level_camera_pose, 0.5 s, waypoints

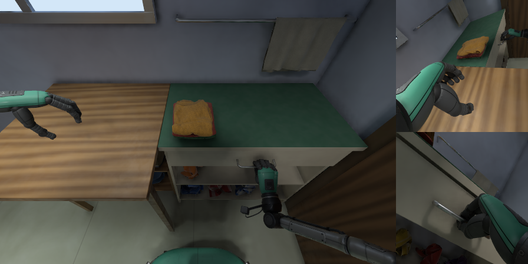R 251 616 351, -1 47 88, -1 -88 47, 0, tips 13 43 122, 18 50 124, 4 47 123, -12 50 119, -28 52 109. L -376 324 304, 25 97 0, -73 20 -65, 60, tips 15 -9 125, 21 -84 125, 4 -84 125, -13 -84 121, -28 -87 109. Base. Head 0 41. Camera 1286, 0 75 66, 100 0 0
R563654338499547588499412547000t500500500i500500500m500500500r500500500l500500500 L406581326525597500427520435060t500500500i500500500m500500500r500500500l500500500 B500500500 E500500

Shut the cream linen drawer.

R562653341499547588500412547000t507529484i501485493m501495497l501499499 L406581326526597500427520435060t500499500l500501500
